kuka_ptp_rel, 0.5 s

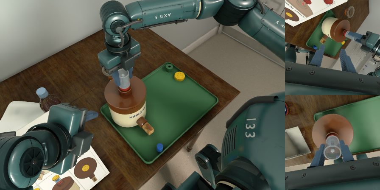R joints 108 -7 -97 61 -69 91 -113, 474 96 221, -1 1 -100, -1 -100 -1, 37. L joints 124 91 -94 125 121 -77 -110, 357 272 303, 34 -55 -77, 38 -66 64, 40. Torso joints 299. Base. Camera 123 305 707, 44 -36 -82, -65 -76 -2

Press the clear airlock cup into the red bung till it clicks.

R: PTP_REL {A1 1.75, A2 -0.09, A3 1.36, A4 -0.90, A5 0.99, A6 2.05, A7 -0.15}
R: GRIP(0.2)
L: PTP_REL {A1 0.20, A2 0.31, A3 0.19, A4 0.46, A5 0.03, A6 -0.11, A7 0.23}
